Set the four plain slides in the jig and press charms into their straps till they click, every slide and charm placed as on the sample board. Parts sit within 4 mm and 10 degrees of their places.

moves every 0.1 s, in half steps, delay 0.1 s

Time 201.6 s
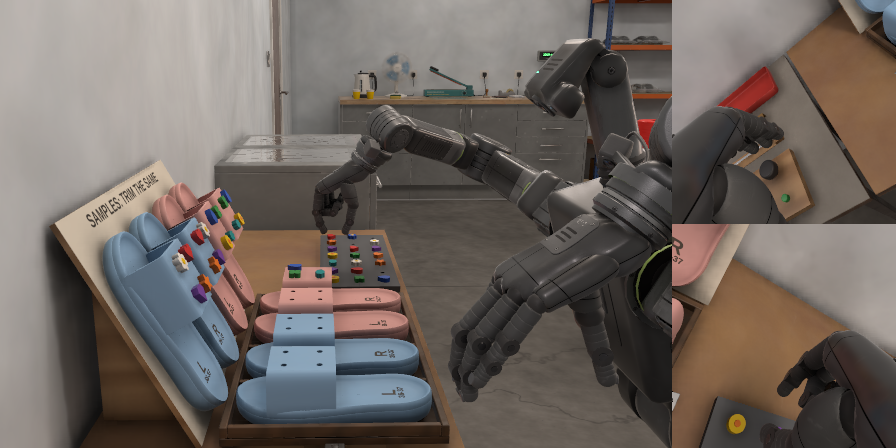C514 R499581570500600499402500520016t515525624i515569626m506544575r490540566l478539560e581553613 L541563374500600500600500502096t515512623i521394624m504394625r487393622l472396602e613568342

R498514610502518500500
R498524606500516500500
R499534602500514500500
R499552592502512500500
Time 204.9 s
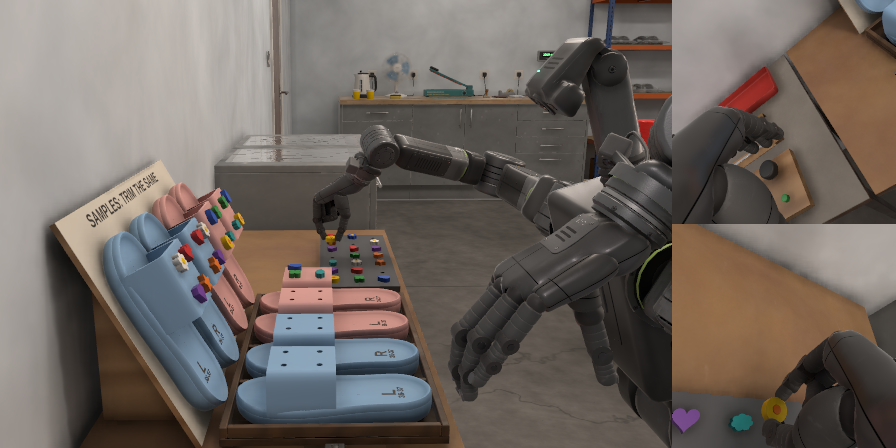C514 R496591596500600500408500540009t515530624i515563626m507544565r490541558l479542552e591563617 L541563374500600500600500502096t515512623i521394624m504394625r487393622l472396602e613567342

R495460401e451456482
R495466399e445458480
R493470399e444456476
R495478399e442456472
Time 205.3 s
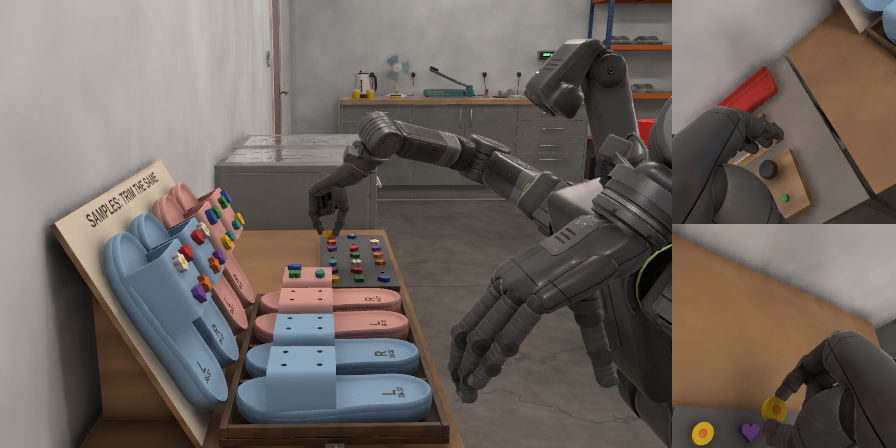C514 R495583575500600500408500540009t515530624i515563626m507544565r490541557l479542552e581554613 L540563374500600500600500502096t515512623i521394624m504394625r487393622l472396602e612568342

R495484397e437454463
R495490397498502500500e437456459
R494494395e435456453
R495496401e440458449
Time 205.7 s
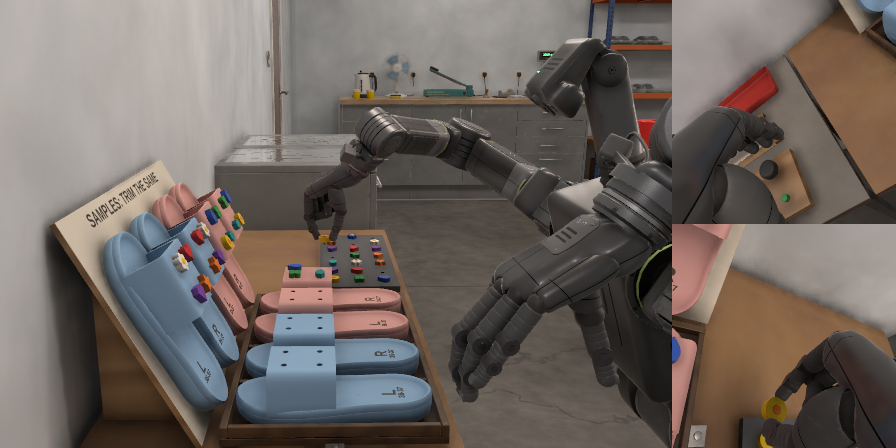C514 R494581553500600500409500541009t515530624i515563626m507544565r490541557l479542552e568544606 L541563374500600500600500502096t515512623i521394624m504394625r487393622l472396602e612568342

R497498408e442466448
R498500424
R498502446
R500500470
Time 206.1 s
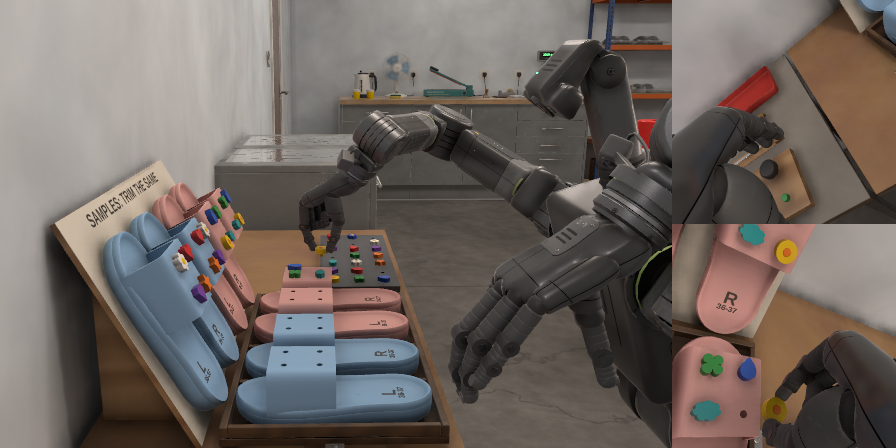C514 R493581535500600500409500541009t515530624i515563626m507544565r490541557l479542552e556537596 L541563373500600500600500502096t515512623i521394624m504394625r487393622l472396602e612568342

R501498488
hold
R502498502
hold
R502504502
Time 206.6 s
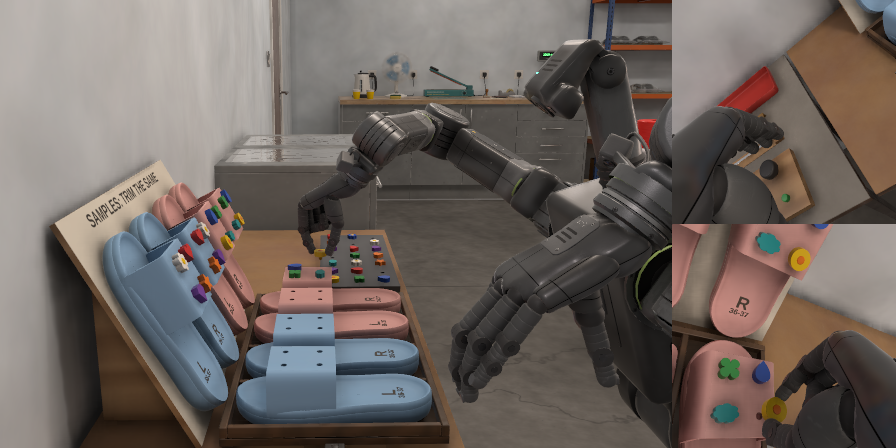C514 R493581532500600500409500541009t515530624i515563626m507544565r490541557l479542552e554536593 L541563374500600500600500502096t515512623i521394624m504394625r487393622l472396602e612568342

R502512502
R502518502
R502520502
R502520502
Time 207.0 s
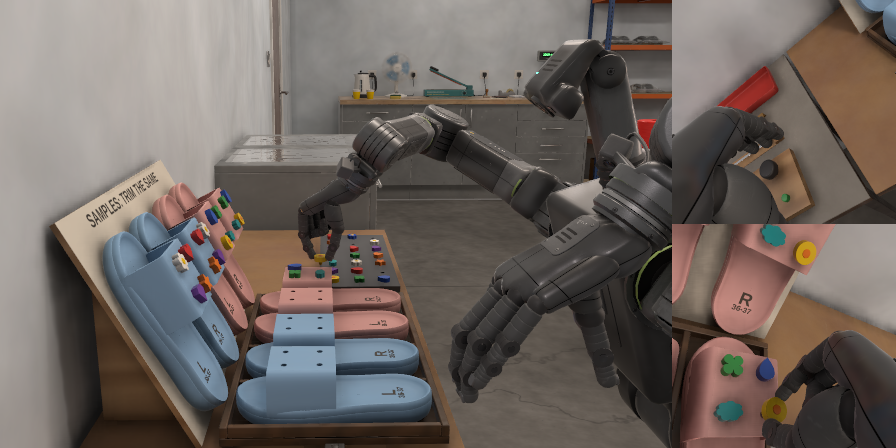C514 R493584532500600500409500541009t515530624i515563626m507544565r490541557l479542552e553537593 L541563374500600500600500502096t515512623i521394624m504394625r487393622l472396602e612568342

R502516502
R502510502
hold
hold
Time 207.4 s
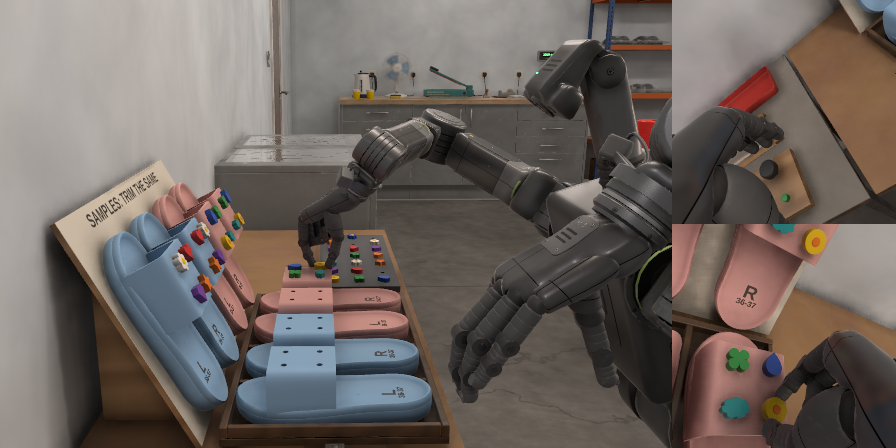C514 R493587533500600500409500541009t515530624i515563626m507544565r490541557l479542552e553539593 L541563374500600500600500502096t515512623i521394624m504394625r487393622l472396602e612568342

R502498502
hold
Rt501504499i501496499
Rt500501500i500499500
Rt500499500i500501500
Rt500498500i500502500
Rt500498500i500502500
Rt500497500i500503500
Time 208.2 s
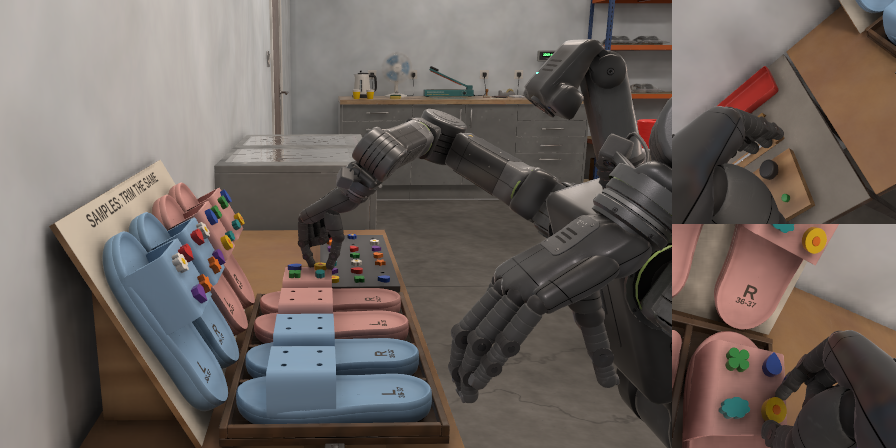C514 R493587533500600500409500541011t515528625i515565626m507544565r490541557l479542552e553539594 L541563374500600500600500502096t515512623i521394624m504394625r487393622l472396602e612568342

Ri500504500m500500502r500500502l500499501
Rm500498504r500500503l500500503
Ri500501500m500497505r500499503l500498505
Rm499500506r500500502l500499503
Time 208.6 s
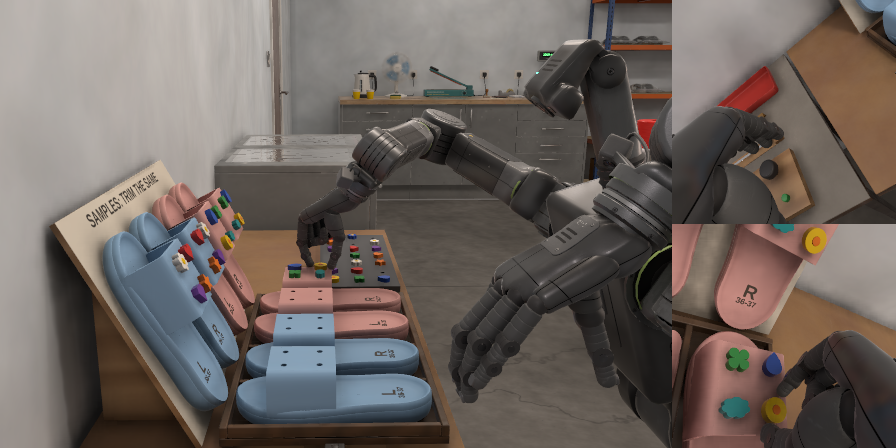C514 R493587533500600500409500541016t515526625i515569626m507544567r490541559l478541553e553539594 L541563374500600500600500502096t515512623i521394624m504394625r487393622l472396602e612568342

Rm499501505r500500502
Rm500500502r500500502l500500502
Rm500500502r500500502
R502496502m500501502r500500502
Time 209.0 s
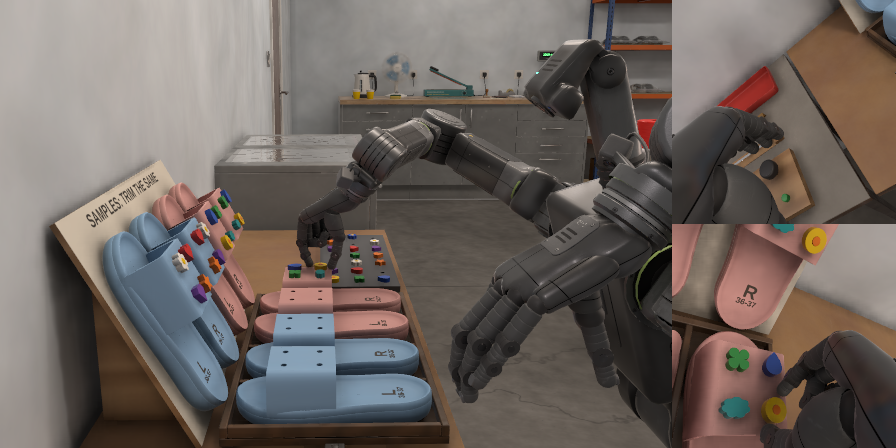C514 R493587533500600500409500541015t515525625i515569626m506543572r490541562l478540557e553539594 L541563374500600500600500502096t515512623i521394624m504394625r487393622l472396602e612568342

R502494502r500500502l501500501
R502490502m500501501r500500502l501500501
R504486500r500500502
R508480499l500499501
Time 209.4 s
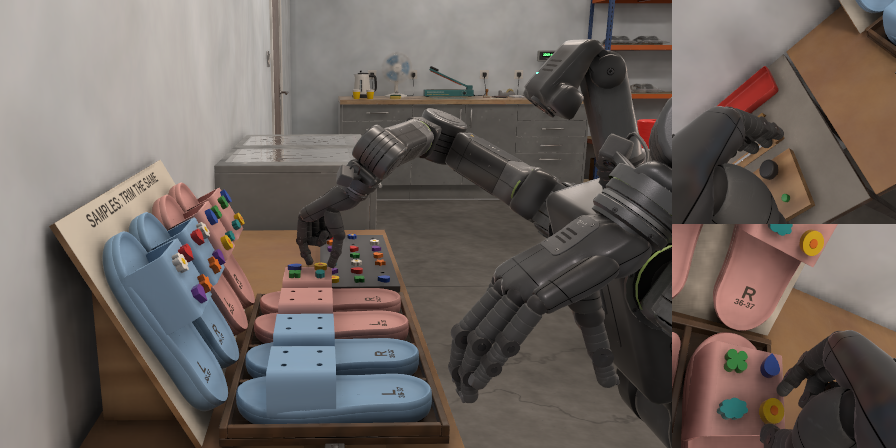C514 R493586533500600500409500541016t515525625i515569626m506544574r490541565l479540559e553538594 L541563374500600500600500502096t515512623i521394624m504394625r487393622l472396602e612568342

R517482493r500499501e506484498
R527490488
R527500490
R516508495
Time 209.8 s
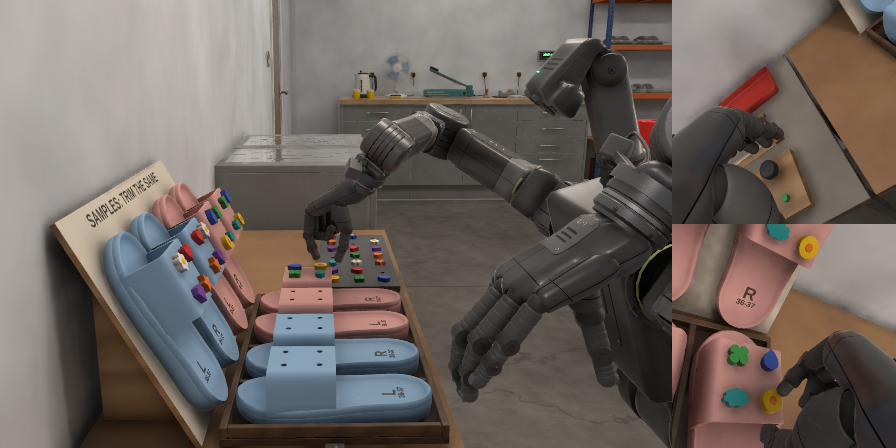C514 R497584531500600500409500541016t515525625i515569626m506544574r490540566l478539559e554536593 L541563374500600500600500502096t515512623i521394624m504394625r487393622l472396602e612568342

R506516498
R504528500
R504528502
R504526502
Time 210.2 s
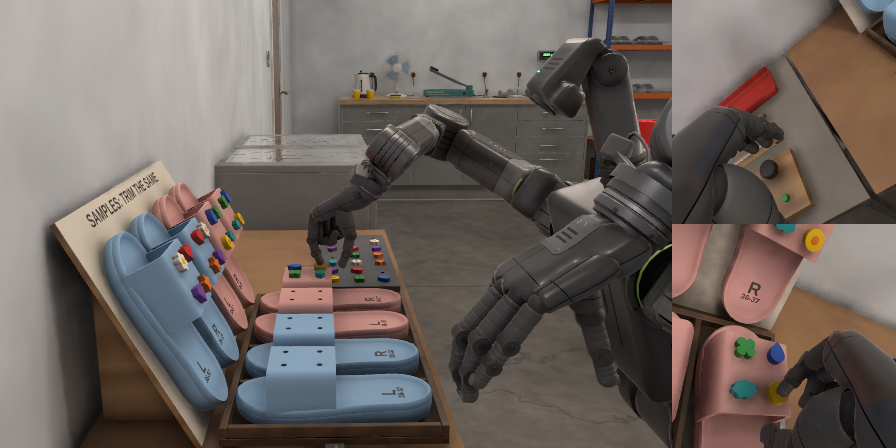C514 R497586530498600500409498541016t515525625i515568626m506544574r490540566l478539559e553537593 L541563373500600500600500502096t515512623i521394624m504394625r487393622l472396602e612568342

R504526502500500494500i500500499
hold
hold
R504508502i500500501
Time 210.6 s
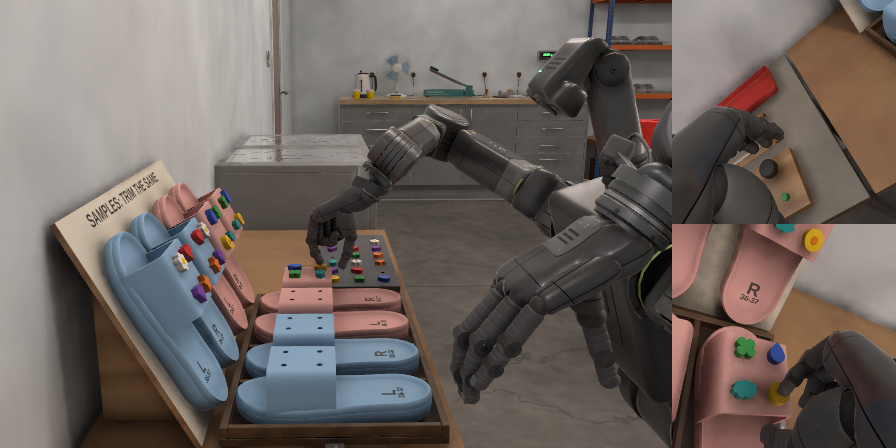C514 R497586530497600500409497541016t515525625i515568624m506544574r490540566l478539559e553537593 L541563373500600500600500502096t515512623i521394624m504394625r487393622l472396602e612568342

R506492504
R511474515500492494500i500499502
R520462526500482498500
R529470538498472500500i500499500
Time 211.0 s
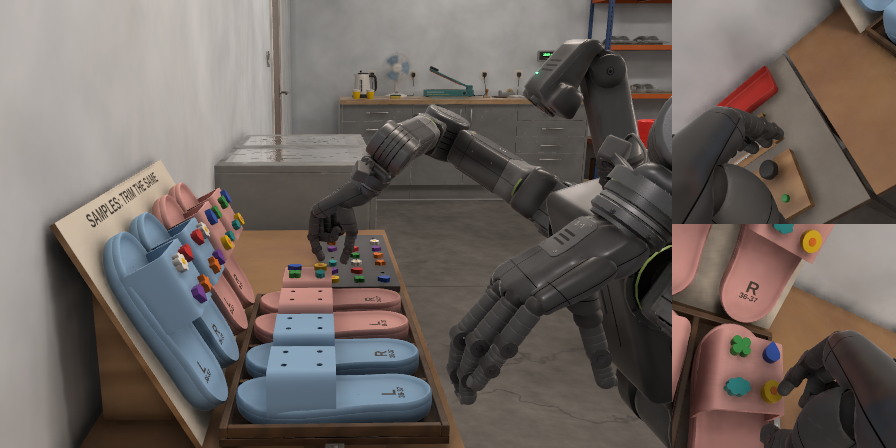C514 R499583532500600501407500538016t515525625i515569626m506544574r490540566l478539559e554537594 L540563373500600500600500502096t515512623i521394624m504394625r487393622l472396602e612568342

R535488549498466500500
R540506557500462500500
R542514559500462500500
R536518553500462500500
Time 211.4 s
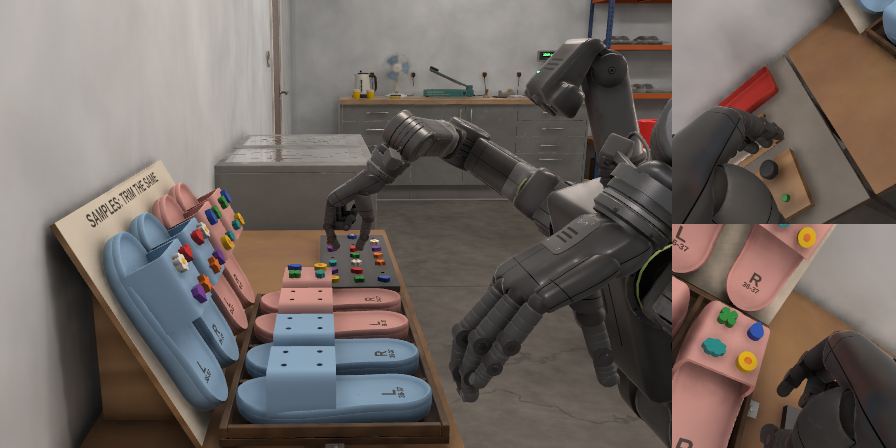C514 R506582542500600500401500513016t515525625i515568625m506544574r490540566l478539559e568544606 L541563374500600500600500502096t515512623i521394624m504394625r487393622l472396602e612568342

R531518542500462500500
R529520538500462500500
R529522540500462498500
R529524542500464500500
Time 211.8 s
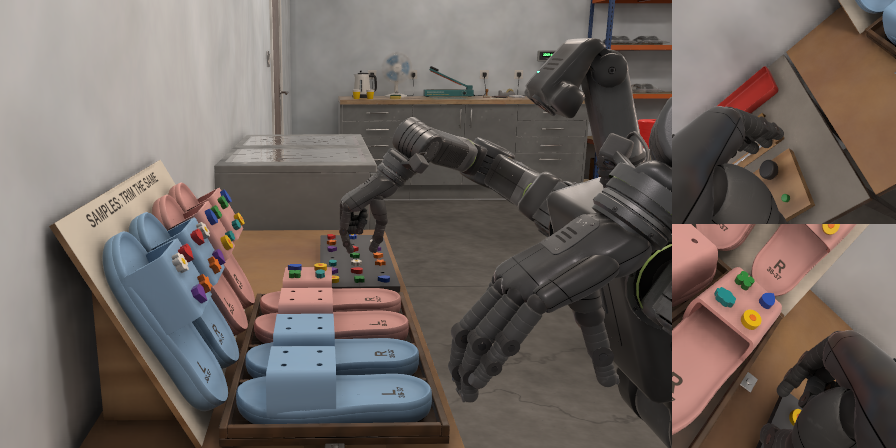C514 R512586551500600500401500486016t515525625i515568625m506544574r490540566l478539559e583556614 L541563374500600500600500502096t515512623i521394624m504394625r487393622l472396602e612568342

R531526542500464500500
R533528543500462500500
R531528544500462500500
R529528544500462500500
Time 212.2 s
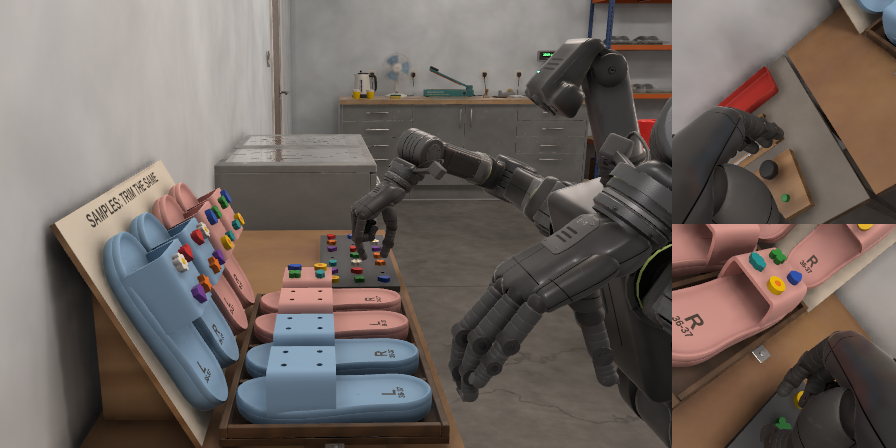C514 R519592560500600500408500460016t515525625i515568625m506544574r490540566l478539559e597566617 L541563374500600500600500502096t515512623i521394624m504394625r487393622l472396602e612568342

R529530542500464498500e546534497
R522536530500474500500e534530496
R515540519500484500500
R507540509500492500500
